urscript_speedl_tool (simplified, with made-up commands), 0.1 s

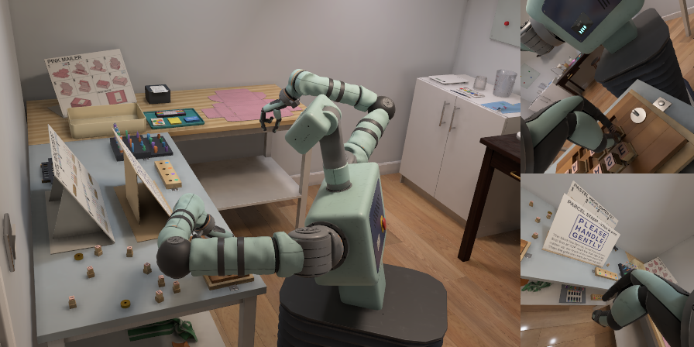R 67 666 1705, 0 100 0, -95 0 30, 10, tips 13 23 104, 13 55 105, 5 36 62. L -59 925 1300, 4 100 -3, -92 3 -38, 3, tips 14 -28 104, 13 -51 105, 5 -37 56. Base. Camera 970, 2 44 90, 100 -5 0

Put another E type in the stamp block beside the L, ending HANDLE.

right: speedl(in_tool([0.000, 0.000, 0.000, 0.00, 0.00, 0.00]), a=5)
right: rq_move(221)
right: set_thumb([0.000, 0.000, 0.000])
right: set_index([0.000, 0.000, 0.000])
right: set_middle([0.000, 0.000, 0.000])
left: speedl(in_tool([0.000, 0.000, 0.000, 0.00, 0.00, 0.00]), a=5)
left: rq_move(254)
left: set_thumb([0.000, 0.000, 0.000])
left: set_index([0.000, 0.000, 0.000])
left: set_middle([0.000, 0.000, 0.000])
set_base([0.000, 0.000, 0.00])
